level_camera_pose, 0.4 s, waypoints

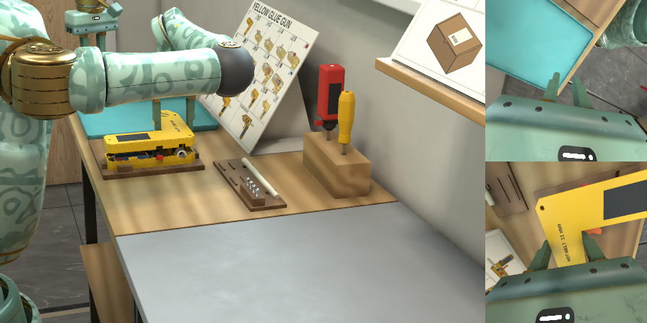R -137 548 1603, 0 100 -1, -95 0 -31, 58. L -336 458 1796, 0 100 1, -81 0 -58, 25. Base. Camera 616, 1 36 93, 100 -2 0
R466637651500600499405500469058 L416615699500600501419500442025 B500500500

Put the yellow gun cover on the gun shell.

R466639651500600499405500469052
